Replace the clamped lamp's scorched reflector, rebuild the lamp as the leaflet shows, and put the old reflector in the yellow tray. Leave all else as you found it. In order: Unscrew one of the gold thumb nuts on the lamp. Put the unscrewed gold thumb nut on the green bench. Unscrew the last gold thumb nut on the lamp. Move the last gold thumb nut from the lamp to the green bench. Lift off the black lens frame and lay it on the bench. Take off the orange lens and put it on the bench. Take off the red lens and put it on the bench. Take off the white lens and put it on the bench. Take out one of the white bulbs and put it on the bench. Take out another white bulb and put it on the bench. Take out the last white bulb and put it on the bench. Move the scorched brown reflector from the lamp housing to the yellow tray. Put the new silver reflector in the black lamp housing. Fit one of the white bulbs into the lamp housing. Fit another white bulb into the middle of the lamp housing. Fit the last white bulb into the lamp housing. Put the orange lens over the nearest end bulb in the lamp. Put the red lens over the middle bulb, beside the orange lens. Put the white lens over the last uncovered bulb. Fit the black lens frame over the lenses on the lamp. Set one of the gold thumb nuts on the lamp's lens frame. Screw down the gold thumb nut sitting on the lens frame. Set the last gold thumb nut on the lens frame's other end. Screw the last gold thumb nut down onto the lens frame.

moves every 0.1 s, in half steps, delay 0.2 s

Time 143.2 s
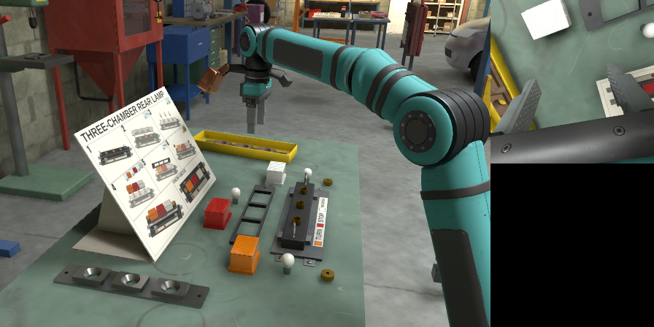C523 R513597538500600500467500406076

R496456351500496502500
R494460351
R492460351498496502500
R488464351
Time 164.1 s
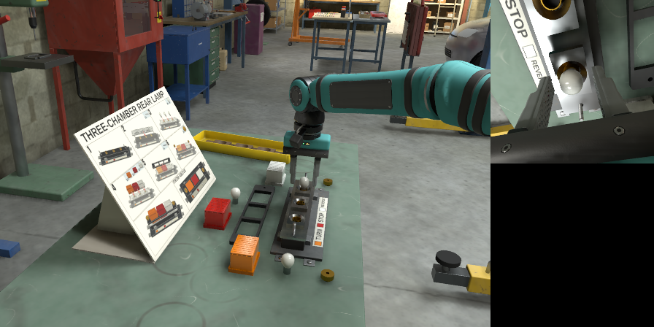C523 R543622505500600500402500522044

R458430497
R424446496
R394472496
R376496496
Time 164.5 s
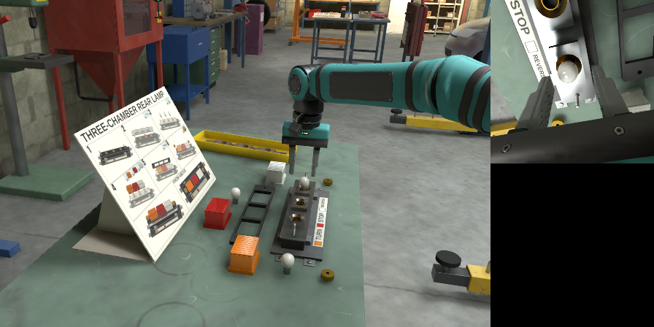C523 R542615505500600500402500522044

R370512496
R370524496
R376534494
R388540495
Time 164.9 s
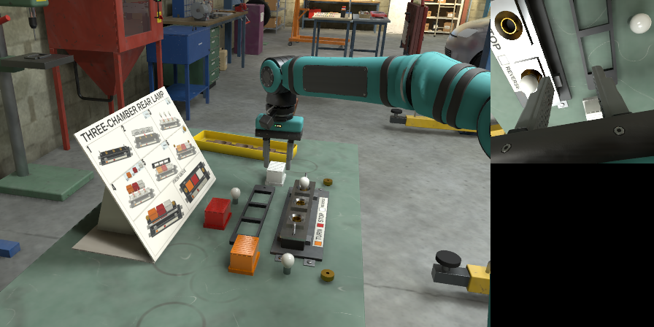C523 R523612505501600500402501522044

R410544497
R438540497
R464530497
hold
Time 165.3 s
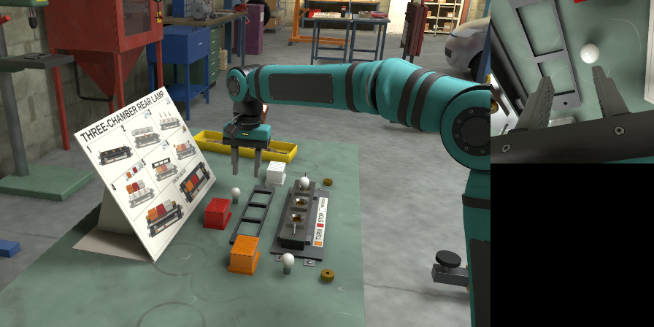C523 R505618504501600500402501522044

R494506498
hold
hold
hold
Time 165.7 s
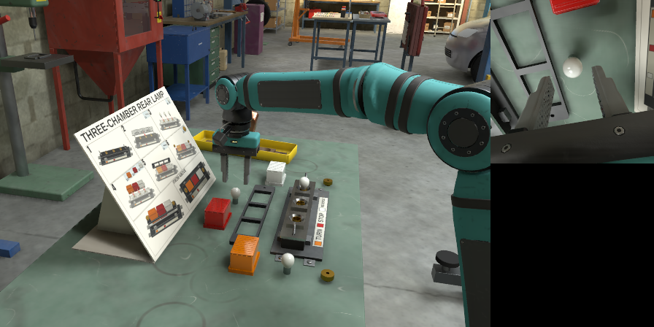C523 R500622504501600500402501522044

R502506498
R502516498
R502532498
R502542500
R502540500
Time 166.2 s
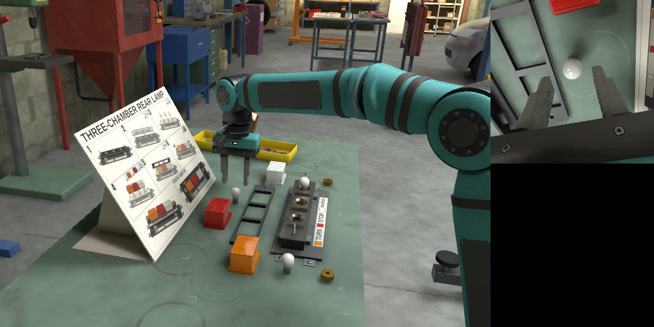C523 R500623504501600500402500522044

R502534498
R502520498
R502510498
hold
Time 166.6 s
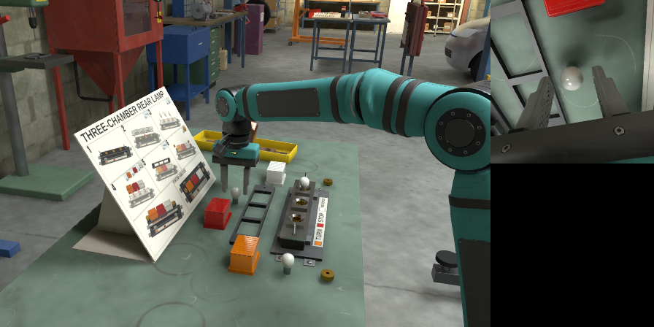C523 R500629504501600500402501522044

hold
R502498498500498502493
R502498498
R502498498500500500493
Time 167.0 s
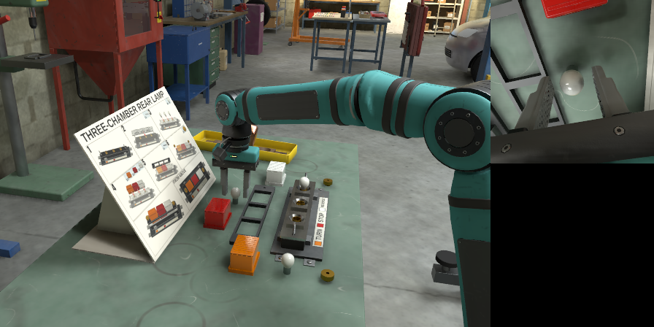C523 R500631504500600500402500522044

R502498498500500500493
R502498498500500500493
R502498498500500500493
R502498500500500500493
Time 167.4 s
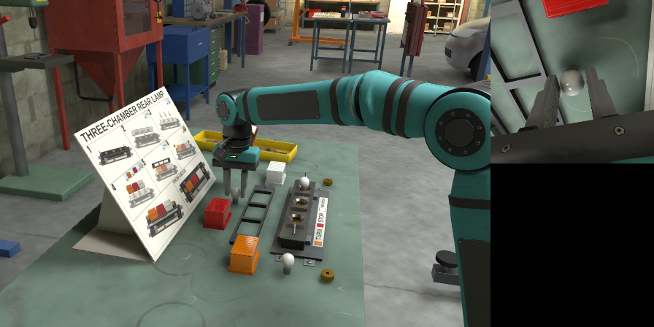C523 R500632504500600500402500522030

hold
hold
R502498498500500500493
R502498498500500500504
hold
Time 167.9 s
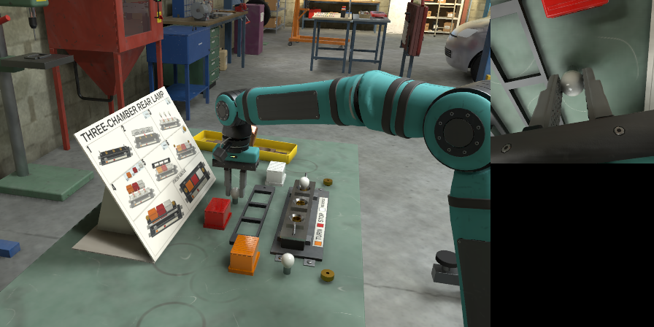C523 R500632504500600500402500521024

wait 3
R506484496
R517470491
R540452481
R567440469
R592434457
R611436446
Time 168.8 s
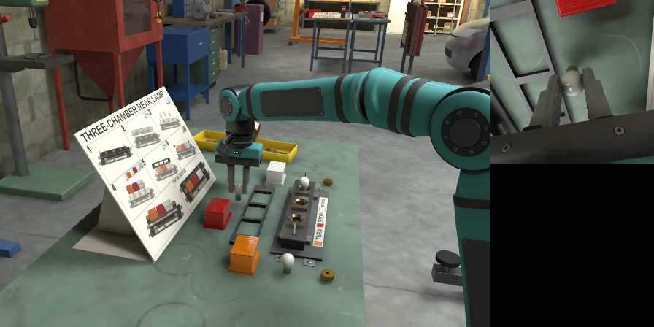C523 R503627503500600500402500522024

R623442441
R627452440
R625468442
R617484445
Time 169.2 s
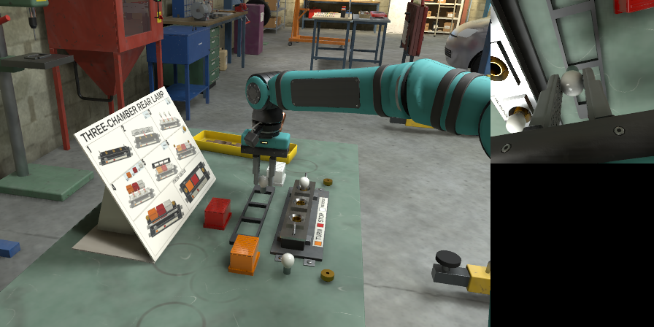C523 R520618495500600500402500522024

R592504457
R562518471
R533520485
hold
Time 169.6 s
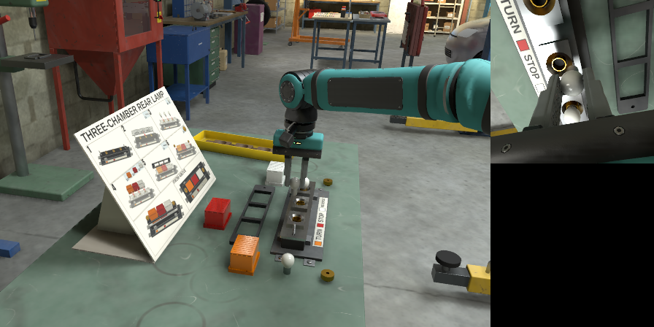C523 R535616487500600500402500522024

hold
hold
hold
R502500498
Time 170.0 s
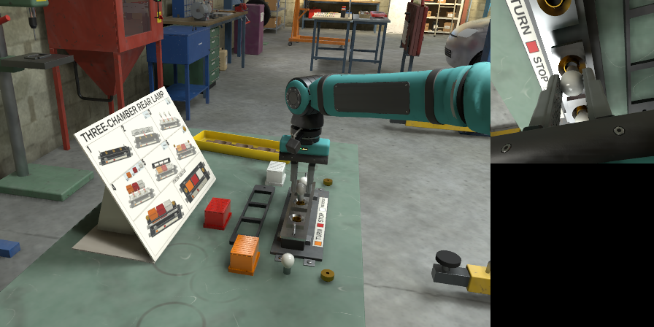C523 R539618485500600500402500521024

R500502496
R500508496
R500516498
R502522498
R502526500
R502528500
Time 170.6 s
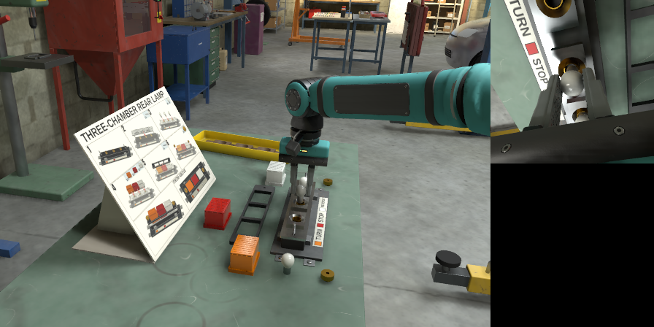C523 R539620485500600500402500521024

R502526498
R502518498502502502500
hold
R500510500
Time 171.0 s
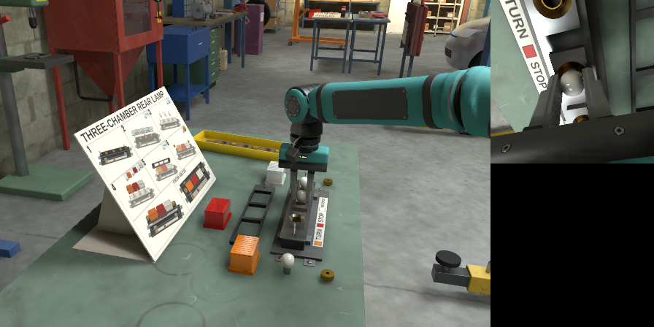C523 R539623485500600500402501521024

R500504500
R500496500
R500490500
hold
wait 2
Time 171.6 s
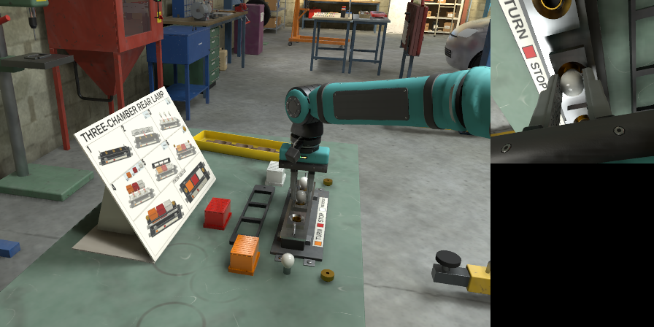C523 R539623485500600500403500522024

R500490500500500500520
hold
hold
hold
R504494498
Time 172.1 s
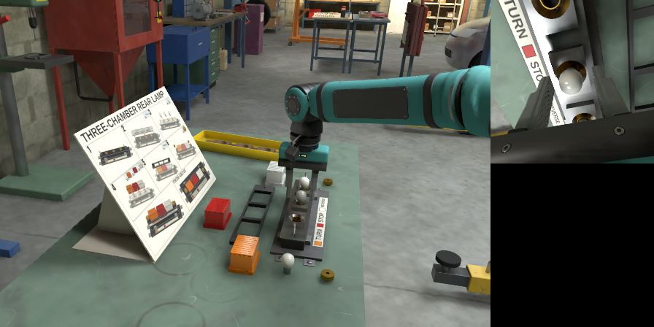C523 R539622485500600500403500522044

R504484498
R502468496
R501444490
R498426476
R490434443
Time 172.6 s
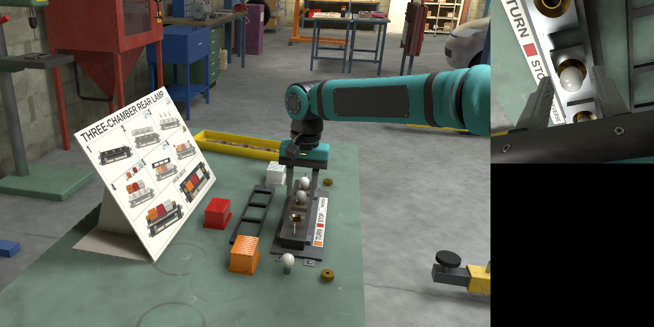C523 R539621485500600500403500522044

R483458408
R475482382
R474500370
R474510366
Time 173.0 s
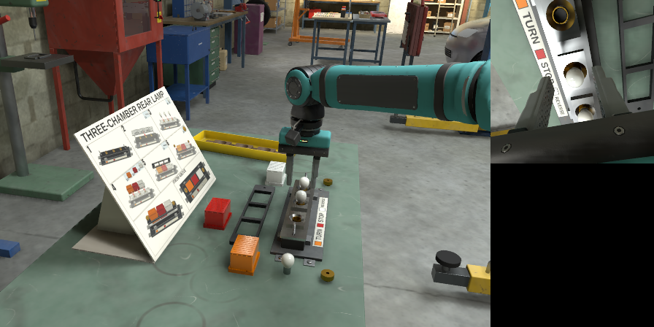C523 R538611478500600500403500522044

R474516366
R474522368
R474528370
R476534378
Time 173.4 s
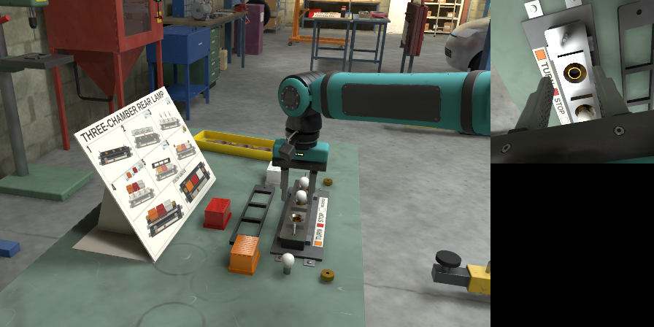C523 R533612458501600500403500522044

R479538390
R484538417
R490534443
R496524470
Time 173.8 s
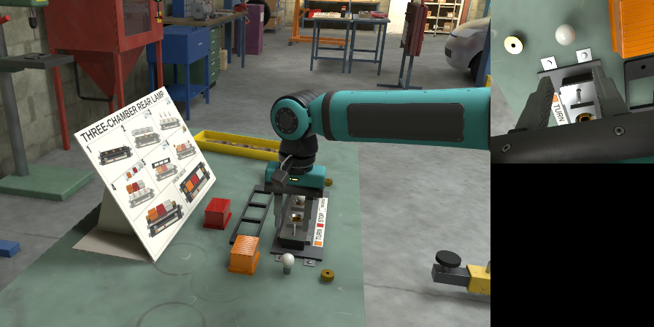C523 R529617439501600501403500522044

R499512486
hold
hold
hold
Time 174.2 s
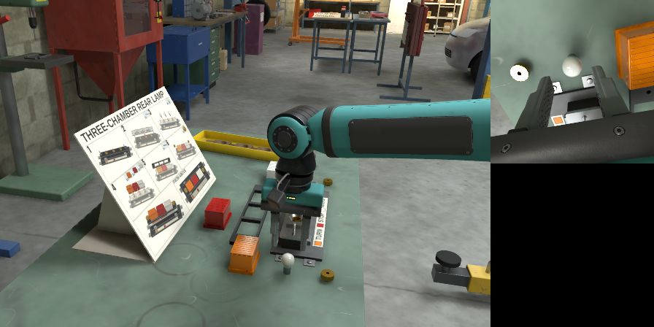C523 R527622432500600500403500522044

R502506500500498500500
R502516500
R502532500
R500544500
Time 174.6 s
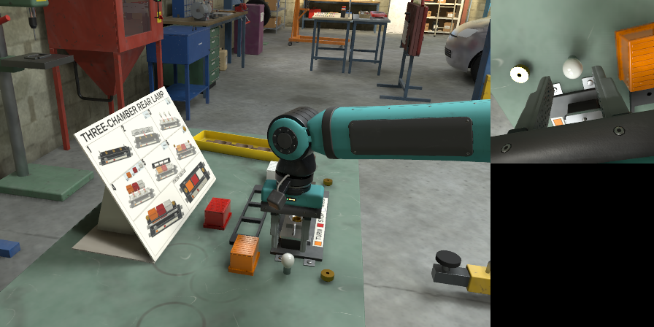C523 R527622431500600500402500522044

R500544500
R502536498
R502522498
R502510498
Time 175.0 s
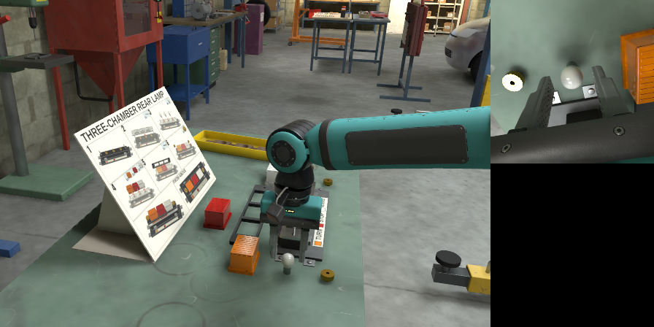C523 R527629431501600500402501521044

R502504500
hold
R502500500500500502493
hold
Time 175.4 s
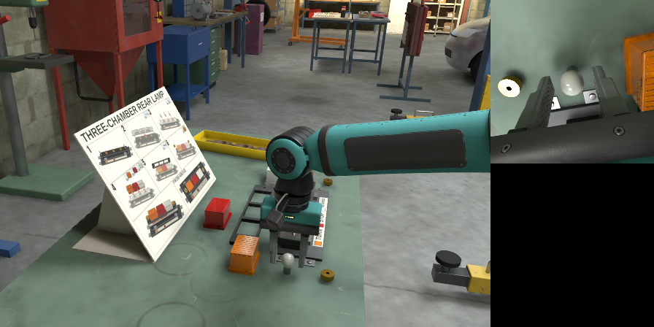C523 R527631431500600500402500521044

R502498498500500500493
R502498498500500500493
R502498498500500500493
R502498500500500500493
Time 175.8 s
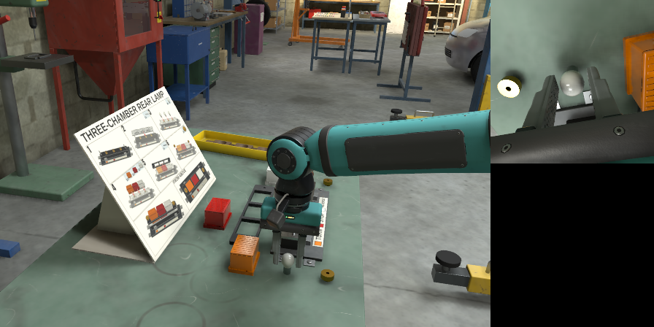C523 R527632431500600500402500521030

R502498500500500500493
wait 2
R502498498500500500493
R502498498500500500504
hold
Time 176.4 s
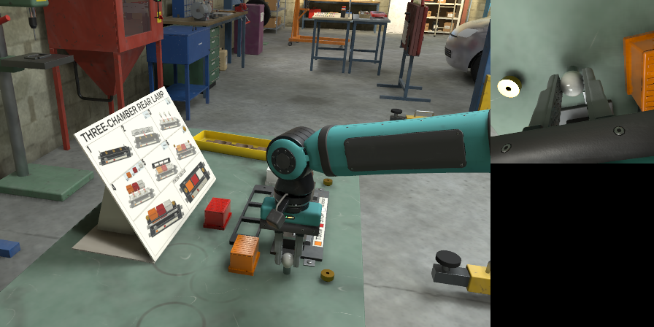C523 R527632431500600500402500521024

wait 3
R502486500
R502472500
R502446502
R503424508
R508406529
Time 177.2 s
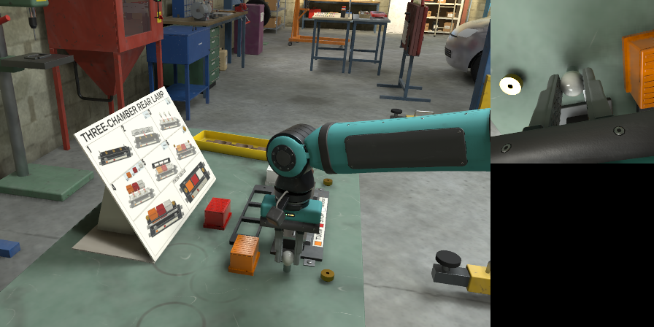C523 R527630431500600500402500521024

R514400551500500500504
R520414580
R524436600
R529466617500500500504
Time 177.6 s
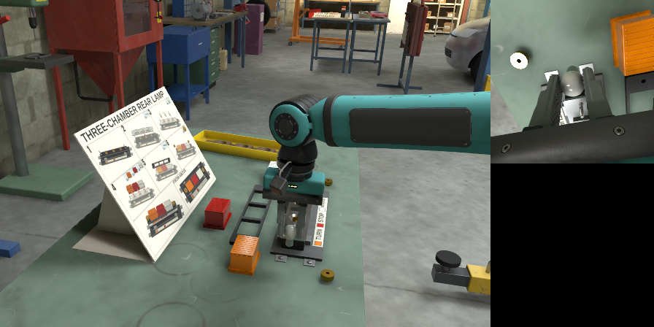C523 R528615436500600500402500522024

R530492623
R529518615
R524538598
R519546568
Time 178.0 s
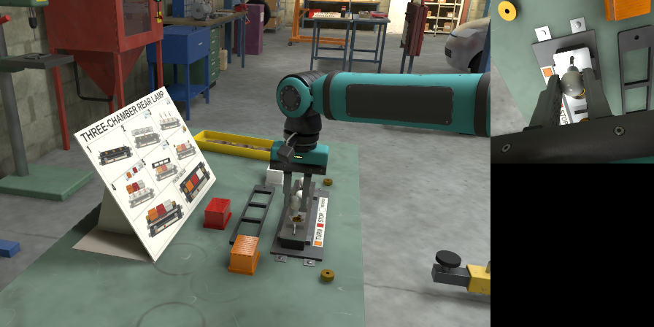C523 R532610454500600499402500521024

R513542539
R507528519
R504514506
R502504502502500500500
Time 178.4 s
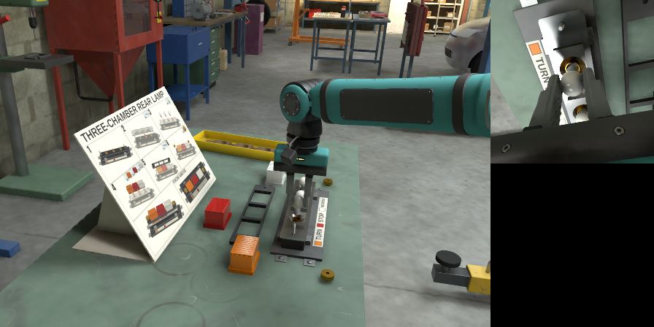C523 R535617465500600499402500521024

hold
R502498498
hold
hold
R502500498
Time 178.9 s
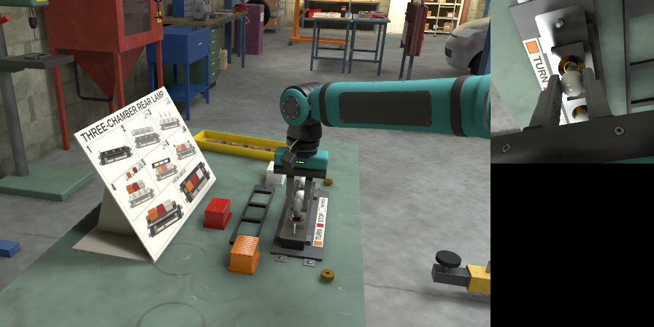C523 R535618466500600500402500522024

R502504496
R502510496
R502516496
R502522498
R502526498
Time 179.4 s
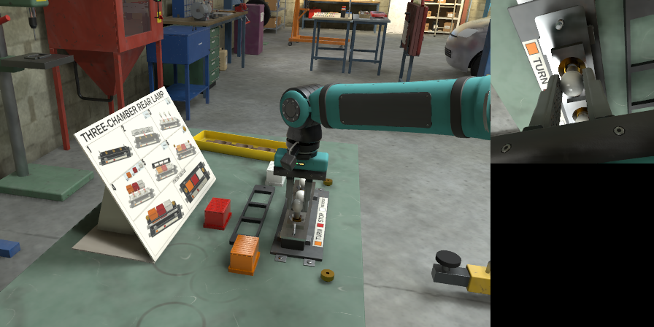C523 R535619465500600500402500521024

R502528500
R502524498
R502518498
hold
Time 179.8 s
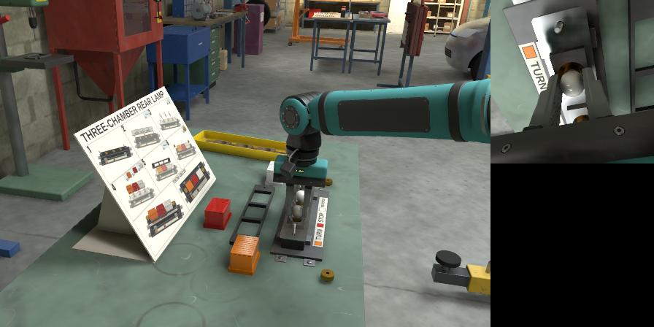C523 R535623465500600500402500522024

R500510498
R500504498
R500496498
R500490498
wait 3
R502490498500500500520
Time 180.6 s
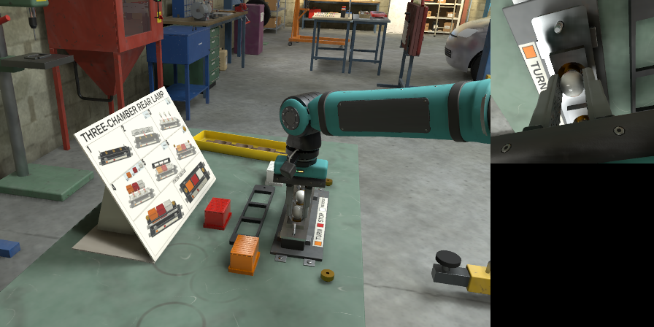C523 R535623465500600500402500522024

hold
hold
hold
R502496500
R502484500
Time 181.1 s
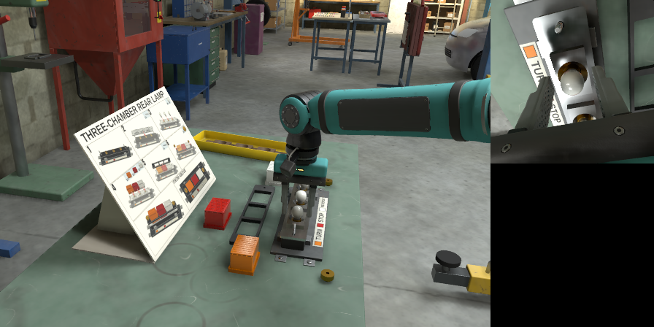C523 R535622465500600500402500521044

R500470498
R496444494
R487424485
R465426463
R440442441500502500522
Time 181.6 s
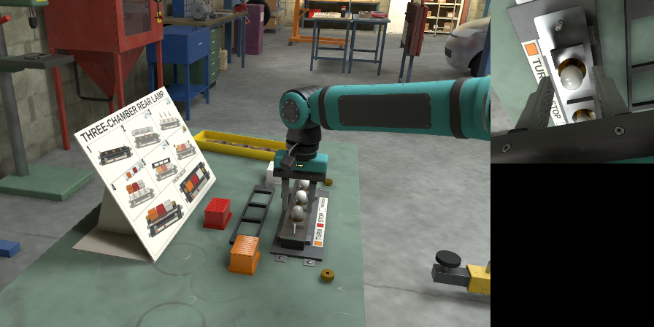C523 R535619465500600500402500522044

R422474424
R412500417
R410524415
R412542417
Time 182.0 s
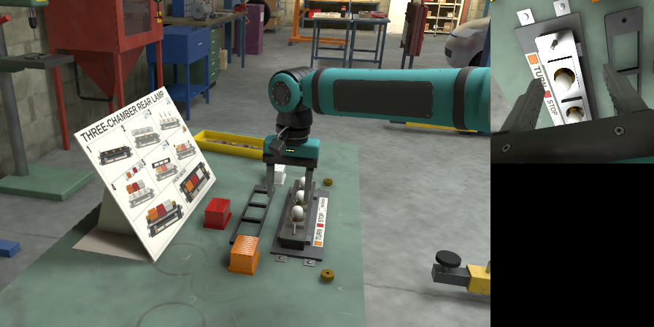C523 R529609460500600500402500522066

R422552422
R433558433
R452552450
R470544468498502502500
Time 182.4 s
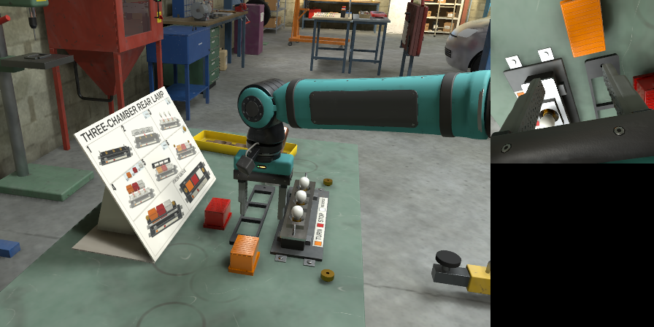C523 R513614445501600501403501522066

R485528483
hold
hold
R502500498
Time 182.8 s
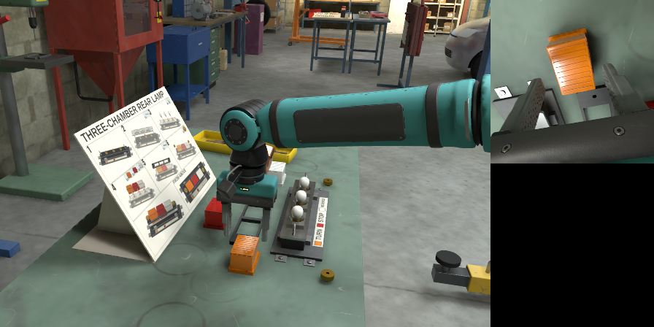C523 R506622439501600500403501523066

hold
hold
R502514498
R502530498502498500500
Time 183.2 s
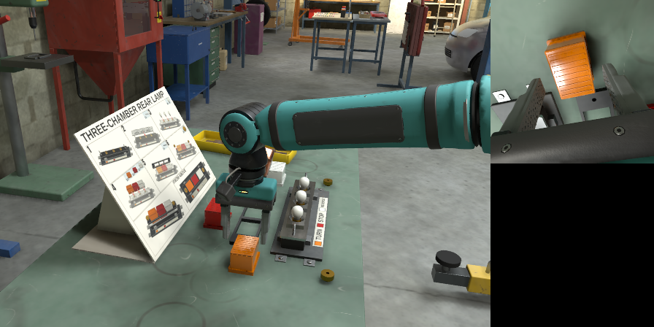C523 R506623439500600500403500523066

R502544498
R502546498
R500534498
R502520498
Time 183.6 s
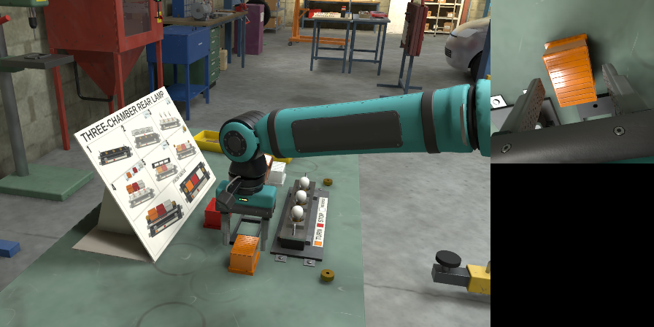C523 R506628439500600500403500523066

hold
hold
hold
R502498500500500500460
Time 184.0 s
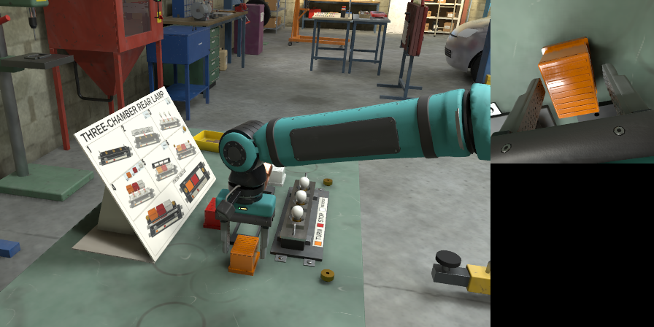C523 R506631439500600500403500522066

R502498500500500500460
R502498498500500500460
R502498498500500500460
R502498498500500500490
R502498498500500500490
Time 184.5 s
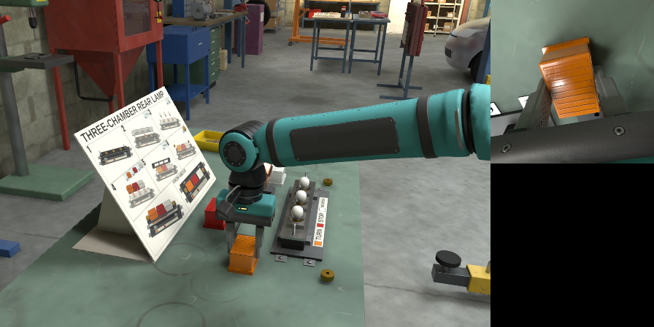C523 R506632439500600500403500522045

R502498498500500500490
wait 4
R504486500
R508472505
R519448516
R534430527
R549414542
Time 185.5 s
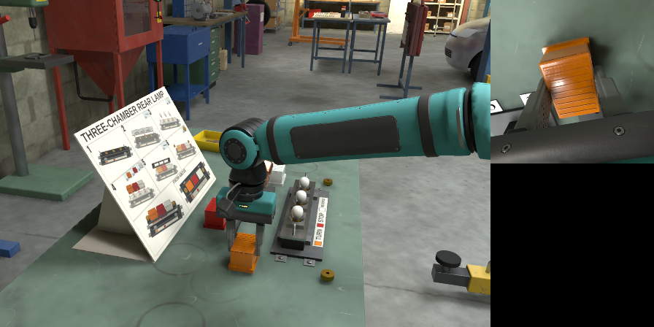C523 R506629439500600500403500522045

R560404553
R569404562
R577406566500498500500
R583414571
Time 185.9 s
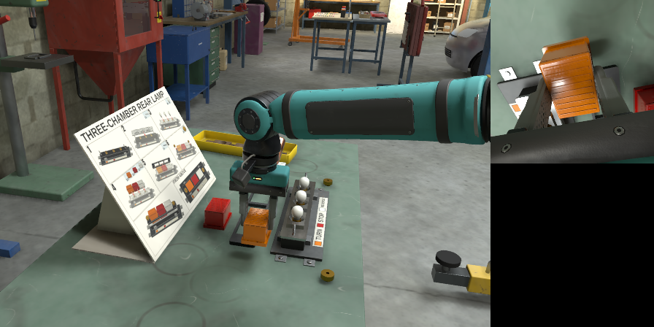C523 R513616446500600500403500522045

R586428575
R586466575
R581508569
R560552551
